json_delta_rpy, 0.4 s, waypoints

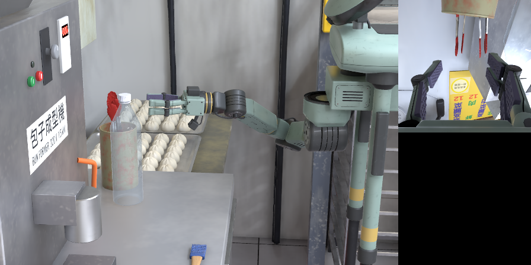R 728 -16 253, 97 24 6, -24 97 -10, 75. Camera 406 1840 763, 10 -95 -31, -100 -10 0

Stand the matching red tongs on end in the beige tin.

{"arm": {"position": {"x": -13.2, "y": -2.5, "z": 32.8}, "rotation": {"roll": 0.0, "pitch": 0.0, "yaw": 0.1}}}
